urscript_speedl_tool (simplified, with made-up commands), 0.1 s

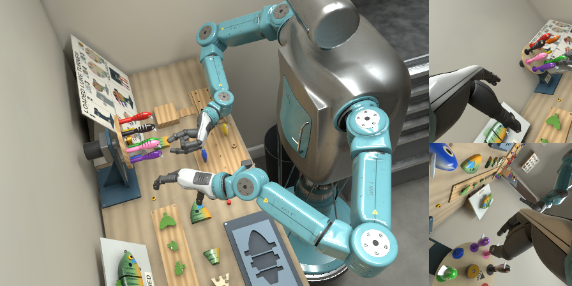R -204 999 798, -95 1 -30, 30 -11 -95, 17, tips 15 25 124, 15 69 126, 6 44 71. L -161 918 576, -50 86 11, 83 51 -20, 96, tips 15 12 123, 21 -106 124, 4 -106 125. Base. Camera 1182, -6 78 62, 100 8 0

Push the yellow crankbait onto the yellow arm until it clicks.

right: speedl(in_tool([-0.060, -0.055, -0.059, 0.01, 0.10, 0.11]), a=5)
right: rq_move(211)
right: set_thumb([0.000, 0.000, 0.000])
right: set_index([0.000, 0.000, 0.000])
right: set_middle([0.000, 0.000, 0.000])
left: speedl(in_tool([0.000, 0.000, 0.000, 0.00, 0.00, 0.00]), a=5)
left: rq_move(0)
left: set_thumb([0.000, 0.000, 0.000])
left: set_index([0.000, 0.000, 0.000])
left: set_middle([0.000, 0.000, 0.000])
set_base([0.000, 0.000, 0.00])
